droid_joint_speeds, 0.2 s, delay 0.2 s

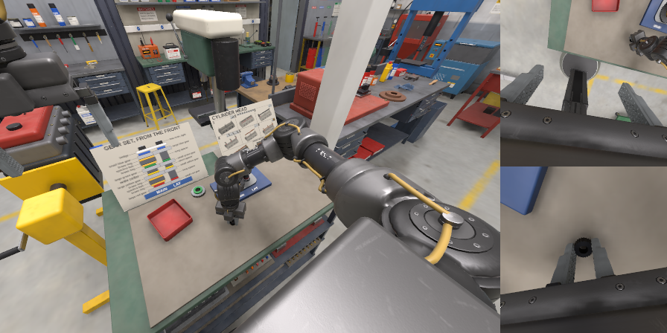R joints 78 27 -111 93 -64 -12 21, 492 -219 30, 0 0 -100, -73 -69 0, 24. L joints 160 -2 -138 96 -29 65 -167, 454 56 555, 0 0 -100, 0 -100 0, 110. Torso joints 923. Base. Head -35 43. Camera 119 -48 724, 60 -42 -68, -57 -82 0

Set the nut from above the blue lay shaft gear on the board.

[0.00, 0.00, 0.00, 0.00, 0.00, 0.00, 0.00, 1.00, 0.00, 0.00, 0.00, 0.00, 0.00, 0.00, 0.00, 0.00, -0.001, 0.000, 0.000, 0.00, 0.00, 0.00]
